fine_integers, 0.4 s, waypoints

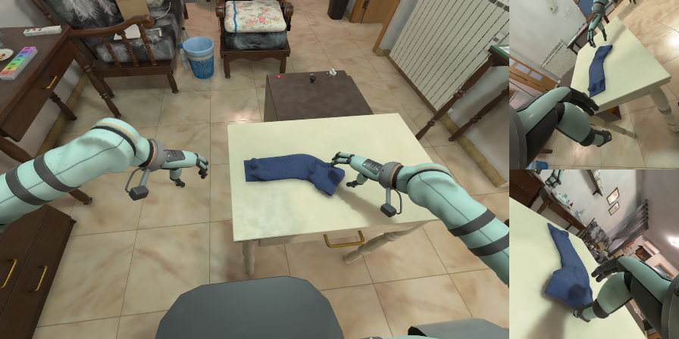R 428 -292 851, 30 20 -93, 77 53 36, 58, tips 13 4 104, 17 75 105, 3 74 105. L 423 113 897, 0 0 -100, -45 89 0, 40, tips 12 -13 105, 18 -66 106, 3 -66 105. Base. Head -6 49. Camera 134 -9 1354, 55 -7 -83, -10 -99 1
42831,-29168,85146,13678,25943,4808,5751,1273,436,10421,1733,7451,10514,337,7444,10510,42305,11257,89708,7315,-30511,-8,4034,1246,-1274,10461,1785,-6574,10551,332,-6562,10535,0,0,0,-1031,8552

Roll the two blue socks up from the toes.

43005,-28316,82333,12905,26467,4908,4050,1283,1362,10424,1729,6489,10515,340,6562,10513,42267,11231,89725,7314,-30508,-1,4086,1256,-1313,10519,1811,-6601,10554,314,-6544,10554,-9,62,6,-1027,8550
